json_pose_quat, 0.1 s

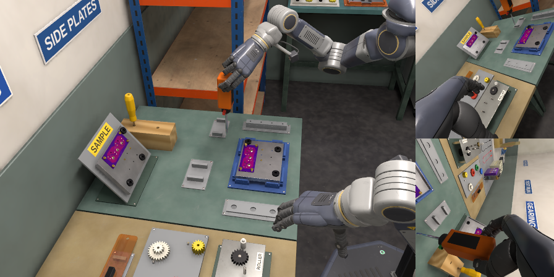R 528 -337 269, 64 -33 -69, 45 89 0, 36, tips 16 22 124, 24 73 125, 7 73 125, -11 43 56, -22 42 51. L 480 220 253, 0 0 -100, -62 78 0, 96, tips 15 12 123, 21 -106 124, 4 -106 125, -13 -107 122, -28 -104 102. Base. Camera 722 635 864, -10 -77 -63, -98 17 -6
{"right": {"position": [0.528, -0.337, 0.269], "rotation": [0.380, 0.213, 0.895, -0.092], "gripper": 0.036, "thumb": [0.016, 0.022, 0.124], "index": [0.024, 0.073, 0.125], "middle": [0.007, 0.073, 0.125], "ring": [-0.011, 0.043, 0.056], "little": [-0.022, 0.042, 0.051]}, "left": {"position": [0.480, 0.220, 0.253], "rotation": [0.000, 0.330, -0.944, 0.001], "gripper": 0.096, "thumb": [0.015, 0.012, 0.123], "index": [0.021, -0.106, 0.124], "middle": [0.004, -0.106, 0.125], "ring": [-0.013, -0.107, 0.122], "little": [-0.028, -0.104, 0.102]}, "base": [0.000, 0.000, 0.000]}

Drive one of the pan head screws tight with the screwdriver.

{"right": {"position": [0.487, -0.328, 0.258], "rotation": [0.379, 0.219, 0.894, -0.094], "gripper": 0.021, "thumb": [0.018, 0.054, 0.114], "index": [0.022, 0.055, 0.121], "middle": [0.006, 0.056, 0.119], "ring": [-0.010, 0.043, 0.056], "little": [-0.022, 0.041, 0.051]}}
